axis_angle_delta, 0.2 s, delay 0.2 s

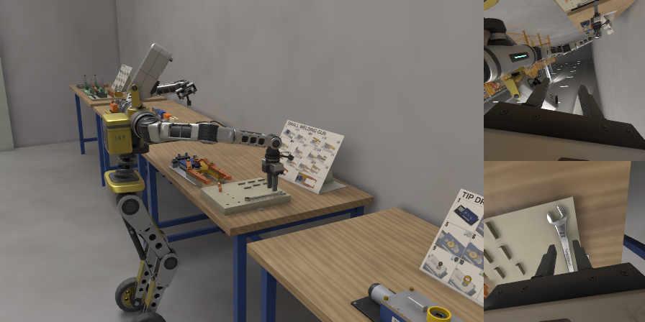R 519 -487 926, 0 0 -100, 8 -100 0, 32. L 354 216 1244, -20 -98 -6, 88 -21 43, 56. Base. Camera -375 -2223 1664, 38 88 -30, 92 -39 0

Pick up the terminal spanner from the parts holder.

right position: -0.1 0.1 -2.1; rotation: -0.05 -0.02 1.00 0.5; gripper: 3.3
left position: 0.0 0.0 0.0
base: 0.0 0.0 0.0
